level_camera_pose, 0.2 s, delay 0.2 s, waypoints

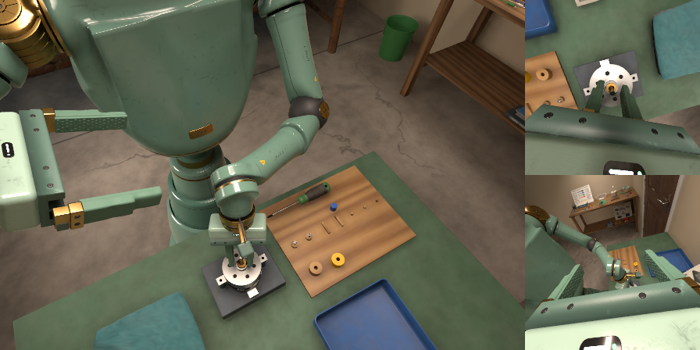R -146 285 225, 79 41 46, 49 3 -87, 110. L -45 688 256, 1 95 -30, -100 1 -1, 30. Base. Camera 820, 0 82 57, 100 0 0
R463571306579541546549503413110 L489672314501595470400501499030 B500500500

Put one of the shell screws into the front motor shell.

R464571306579541546549503413110 L490660315502596471400500492030
